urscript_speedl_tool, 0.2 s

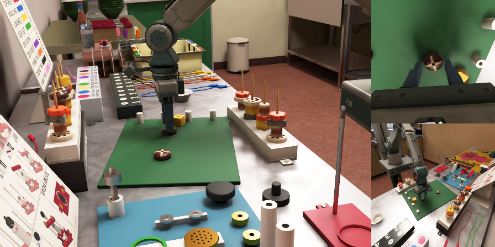R -64 383 1039, 1 100 0, -17 0 99, 45. Base. Camera 422, -2 35 94, 100 5 0

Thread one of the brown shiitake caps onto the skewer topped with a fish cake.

speedl(in_tool([0.001, -0.001, 0.056, 0.00, -0.01, -0.02]), a=5)
rq_move(154)
set_base([0.000, 0.000, 0.00])
